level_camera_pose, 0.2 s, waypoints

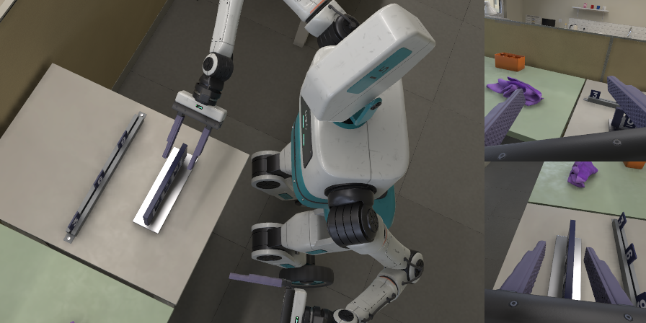R -20 1413 535, -35 57 -74, -91 0 42, 60. L 109 1335 152, -98 7 16, 13 -28 95, 128. Base. Camera 1585, 10 93 35, 99 -10 0
R495853384465557426409500542060 L527834288402507516513472595128 B500500500

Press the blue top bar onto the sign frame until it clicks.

R500849388466558426409500542060
